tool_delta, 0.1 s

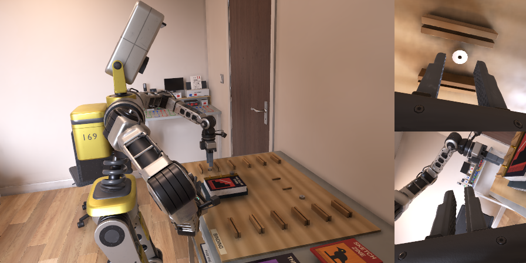R -28 457 945, 13 -19 97, 57 82 8, 13. L 34 552 1359, 0 100 0, 20 0 -98, 38. Base. Camera 604, -1 27 96, 100 5 0

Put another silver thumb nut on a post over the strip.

L499500509 B500500500
